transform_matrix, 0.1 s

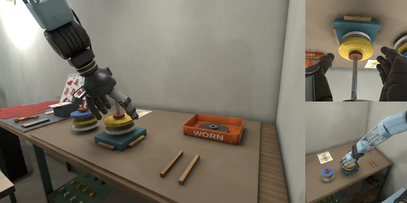R 627 112 121, 49 -1 -87, 2 100 0, 129, tips 0 -78 176, 30 80 178, 0 74 178, -30 79 179. Base. Camera 230 -311 278, 81 54 -22, 54 -84 -7
matrix: -0.870 0.017 0.493 0.627 0.015 1.000 -0.009 0.112 -0.493 0.000 -0.870 0.121; gripper: 0.129; thumb: 0.000 -0.078 0.176; index: 0.030 0.080 0.178; middle: 0.000 0.074 0.178; ring: -0.030 0.079 0.179
base: 0.000 0.000 0.000

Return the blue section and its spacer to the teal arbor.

matrix: -0.890 0.017 0.456 0.627 0.015 1.000 -0.009 0.112 -0.456 -0.001 -0.890 0.137; gripper: 0.138; thumb: 0.000 -0.082 0.176; index: 0.030 0.081 0.178; middle: 0.000 0.079 0.178; ring: -0.030 0.081 0.178
